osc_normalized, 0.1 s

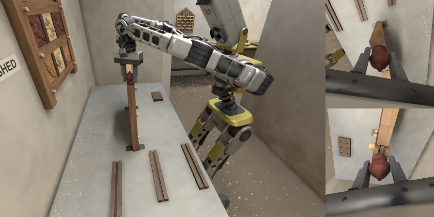R 468 -443 412, 0 0 -100, 96 29 0, 38. L 527 -11 414, 0 0 -100, 82 -57 0, 38. Base. Camera 636 688 695, -30 -80 -53, -94 34 3

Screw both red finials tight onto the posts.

[-0.003, 0.002, -0.001, -0.001, 0.001, -0.198, 0.42, 0.000, 0.000, 0.000, 0.001, 0.001, -0.198, 0.44, 0.000, 0.000, 0.000]
